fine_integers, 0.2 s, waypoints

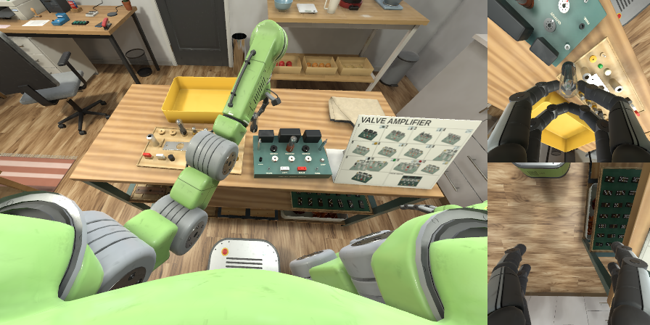R 217 -594 868, 0 0 -100, 100 3 0, 126, tips 18 -74 147, 18 74 147, -18 74 147, -18 -74 147. L 590 -9 1019, 12 13 -98, -72 70 1, 22, tips 19 18 146, 18 -20 146, -18 -5 141, -18 5 141. Base. Camera 101 0 1459, 52 2 -86, 4 -100 0
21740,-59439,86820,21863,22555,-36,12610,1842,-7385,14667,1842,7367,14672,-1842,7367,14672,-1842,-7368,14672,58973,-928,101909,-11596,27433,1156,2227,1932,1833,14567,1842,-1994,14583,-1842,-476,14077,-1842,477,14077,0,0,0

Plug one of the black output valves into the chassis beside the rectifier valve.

21743,-59357,86875,21860,22553,-26,12610,1842,-7381,14668,1842,7362,14675,-1842,7362,14675,-1842,-7362,14675,57140,-9386,98966,-10687,27691,961,786,1904,-1364,12867,1742,2507,11784,-1842,2288,12236,-1842,-2288,12236,12,-66,4
